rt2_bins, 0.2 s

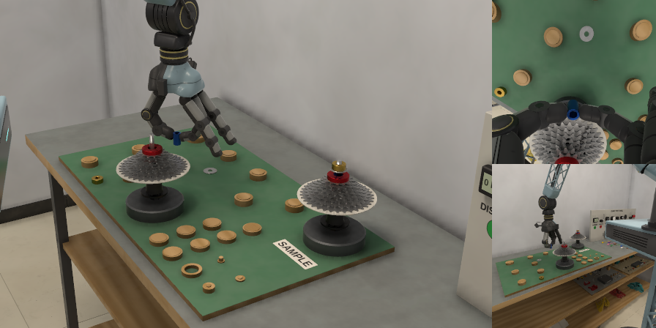R 497 445 140, 1 0 -100, 82 -58 1, 13, tips 0 -20 157, 30 114 166, 0 16 160, -30 106 171. Camera 300 -976 740, 22 88 -42, 97 -24 1

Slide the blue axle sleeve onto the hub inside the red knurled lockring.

0 110 105 161 128 128 128 255 128 128 128 128 128 128 128 128 128 128 128 128
